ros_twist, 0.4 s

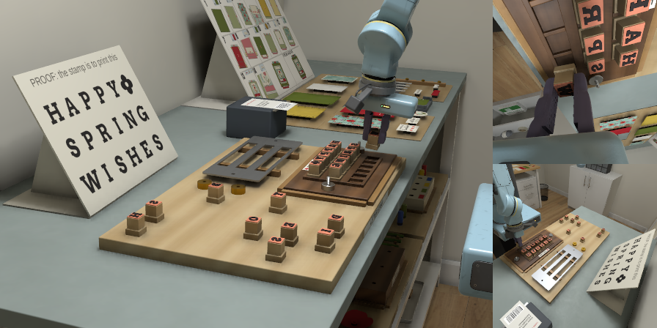R 396 -117 909, 10 -9 -99, 100 -1 10, 19. Camera 135 1246 1287, 34 -89 -31, -93 -36 2

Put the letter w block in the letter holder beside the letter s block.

twist: {linear: {x: 0.000, y: -0.011, z: -0.036}, angular: {x: 0.00, y: -0.02, z: 0.01}}
gripper: {position: 0.015}
